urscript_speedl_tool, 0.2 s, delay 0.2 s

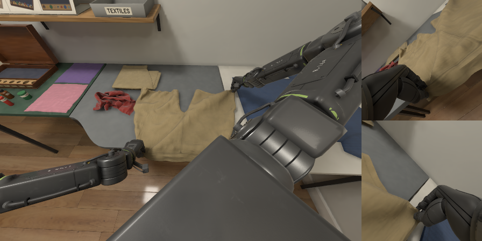R 315 485 576, -2 99 12, -10 -12 99, 0, tips 14 28 104, 18 43 106, 3 39 106, -11 38 103, -24 40 91. L -169 513 192, 0 100 5, -2 5 -100, 0, tips 12 -31 105, 19 -44 106, 3 -43 107, -11 -38 102, -23 -40 92. Base. Head -41 54. Camera 535, 0 81 58, 100 0 0

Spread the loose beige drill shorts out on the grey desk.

speedl(in_tool([-0.006, -0.002, 0.019, 0.01, -0.02, 0.02]), a=5) # right
rq_move(255) # right
set_thumb([0.000, 0.000, 0.000]) # right
set_index([0.000, 0.000, 0.000]) # right
set_middle([0.000, 0.000, 0.000]) # right
set_ring([0.000, 0.000, 0.000]) # right
set_little([0.000, 0.000, 0.000]) # right
speedl(in_tool([0.000, 0.000, 0.000, 0.00, 0.00, 0.00]), a=5) # left
rq_move(255) # left
set_thumb([0.000, 0.000, 0.000]) # left
set_index([0.000, 0.000, 0.000]) # left
set_middle([0.000, 0.000, 0.000]) # left
set_ring([0.000, 0.000, 0.000]) # left
set_little([0.000, 0.000, 0.000]) # left
set_base([0.000, 0.000, 0.00])
set_head([0.00, 0.00])
